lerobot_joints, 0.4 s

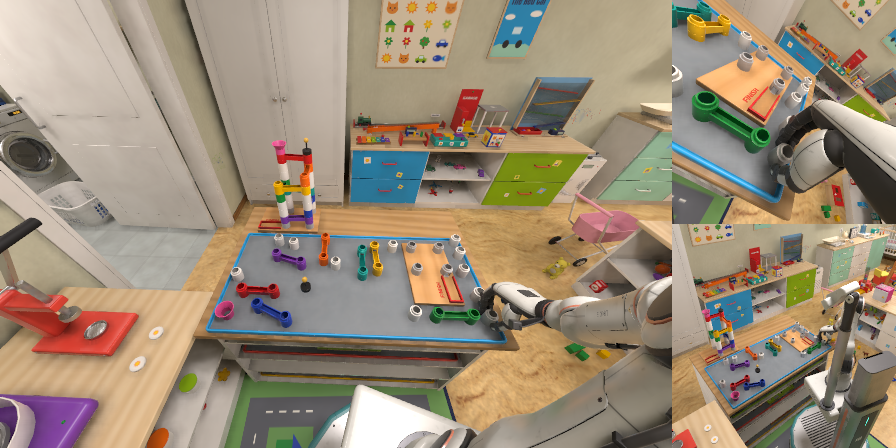R joints 36 14 130 61 36 -122, 505 -175 817, 0 0 -100, 96 28 0, 33, tips 22 40 176, 34 94 178, 9 94 177, -14 57 92, -30 56 83. Torso joints 459. Base. Camera 20 182 1536, 70 24 -68, 32 -95 0
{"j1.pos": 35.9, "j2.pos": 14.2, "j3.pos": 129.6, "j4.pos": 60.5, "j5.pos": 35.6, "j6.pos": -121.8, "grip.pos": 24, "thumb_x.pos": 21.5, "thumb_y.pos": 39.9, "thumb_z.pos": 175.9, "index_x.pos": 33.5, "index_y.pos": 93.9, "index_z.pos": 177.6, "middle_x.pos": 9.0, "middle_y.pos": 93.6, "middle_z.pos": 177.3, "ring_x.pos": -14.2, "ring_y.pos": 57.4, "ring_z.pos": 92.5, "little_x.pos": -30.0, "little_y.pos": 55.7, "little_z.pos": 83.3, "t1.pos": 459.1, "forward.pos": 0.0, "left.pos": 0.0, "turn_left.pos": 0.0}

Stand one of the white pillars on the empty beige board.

{"j1.pos": 35.9, "j2.pos": 14.1, "j3.pos": 129.7, "j4.pos": 60.6, "j5.pos": 35.5, "j6.pos": -121.8, "grip.pos": 11, "thumb_x.pos": 22.5, "thumb_y.pos": 48.9, "thumb_z.pos": 174.0, "index_x.pos": 33.3, "index_y.pos": 87.5, "index_z.pos": 176.7, "middle_x.pos": 9.0, "middle_y.pos": 88.3, "middle_z.pos": 175.8, "ring_x.pos": -14.1, "ring_y.pos": 57.3, "ring_z.pos": 85.7, "little_x.pos": -29.0, "little_y.pos": 57.0, "little_z.pos": 77.7, "t1.pos": 459.1, "forward.pos": -0.1, "left.pos": 0.0, "turn_left.pos": 0.0}
